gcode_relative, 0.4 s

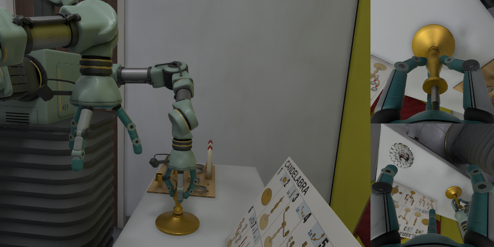R 329 -330 308, 0 0 -100, 0 100 0, 142, tips 0 -82 147, 71 41 147, -71 41 147. L 470 -42 98, 0 0 -100, -90 44 0, 26, tips 0 27 146, 16 -11 146, -15 -10 146. Base. Camera 552 -845 464, -9 98 -17, 99 10 4

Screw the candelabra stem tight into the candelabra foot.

T2 G91 G1 X-0.1 Y-0.4 Z-0.1 A-0.3 B-0.3 C-3.3 S11.7
